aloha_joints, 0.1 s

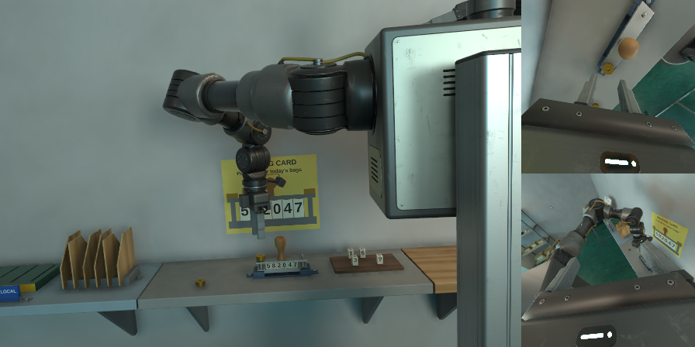R joints 143 37 -108 138 -1 -2 -37, 320 37 589, 7 95 -29, 98 -12 -18, 110. L joints 102 53 -123 97 -65 4 -113, 501 437 127, 1 0 -100, -91 -41 -1, 37. Torso joints 837. Base. Camera -656 280 451, 98 12 -13, 11 -99 -7
[1.777, 0.934, -2.152, 1.700, -1.140, 0.065, -1.970, 0.34, 2.492, 0.641, -1.877, 2.410, -0.024, -0.031, -0.654, 1.00, 0.837, 0.000, 0.000, 0.000]

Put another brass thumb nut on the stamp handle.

[1.816, 0.965, -2.130, 1.709, -1.197, 0.089, -1.859, 0.39, 2.492, 0.638, -1.876, 2.409, -0.025, -0.031, -0.653, 1.00, 0.837, 0.000, 0.000, 0.000]
